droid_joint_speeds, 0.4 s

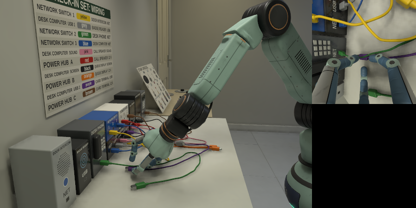R joints -32 23 106 99 -35 123, 549 209 27, 65 -17 -74, -66 37 -66, 30, tips 0 -23 146, 19 11 146, -20 11 147. Torso joints 115. Base. Camera 354 903 381, 18 -96 -22, -98 -19 -1

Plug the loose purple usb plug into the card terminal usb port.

[0.00, 0.01, 0.00, -0.01, 0.00, 0.02, 0.79, 0.000, 0.000, 0.000, 0.003, 0.000, 0.000, 0.000, 0.000, 0.000, 0.000, 0.000, 0.000, 0.000]
